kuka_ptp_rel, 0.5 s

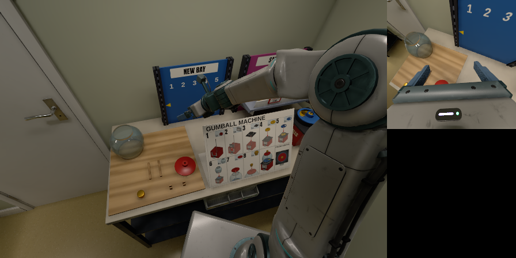R joints -2 18 28 119 61 20 93, 499 322 281, 29 62 -73, 87 -48 -6, 110. Torso joints 597. Base. Head 15 49. Camera -1 171 766, 64 18 -75, 27 -96 0

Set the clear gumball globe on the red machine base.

PTP_REL {A1 -7.83, A2 8.74, A3 9.18, A4 -3.33, A5 4.36, A6 -15.71, A7 -1.71}
